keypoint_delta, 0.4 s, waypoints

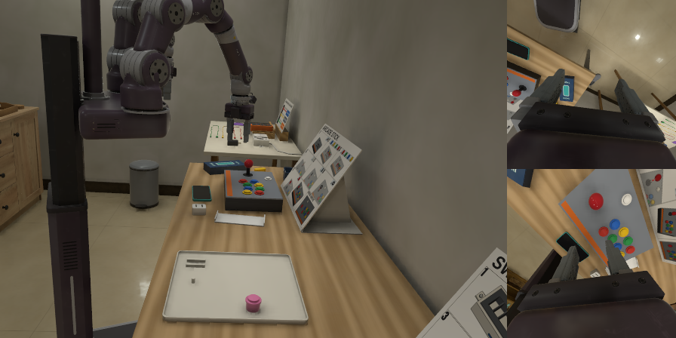R -33 312 1440, 1 100 1, 95 -1 -33, 51. L -354 211 1697, 0 100 0, -41 0 91, 94. Base. Camera 1380, 2 28 96, 100 -7 0

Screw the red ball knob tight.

R492495489498499499498499499 L500500501501500499501501499 B501500500
